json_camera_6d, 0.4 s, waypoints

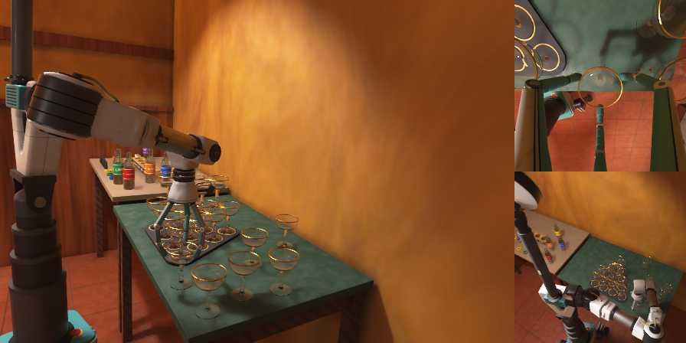R -213 221 965, -7 98 20, 2 20 -98, 82, tips 0 -47 199, 41 24 199, -41 24 199. Base. Camera 534, 7 -98 -20
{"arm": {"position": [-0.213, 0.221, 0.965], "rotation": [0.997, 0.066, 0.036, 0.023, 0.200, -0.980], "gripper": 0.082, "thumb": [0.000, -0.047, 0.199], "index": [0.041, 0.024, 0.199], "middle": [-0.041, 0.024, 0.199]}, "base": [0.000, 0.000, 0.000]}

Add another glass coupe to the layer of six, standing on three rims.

{"arm": {"position": [-0.213, 0.212, 0.963], "rotation": [0.997, 0.066, 0.036, 0.022, 0.200, -0.980], "gripper": 0.064, "thumb": [0.000, -0.035, 0.198], "index": [0.025, 0.015, 0.197], "middle": [-0.026, 0.015, 0.198]}, "base": [0.000, 0.000, 0.000]}
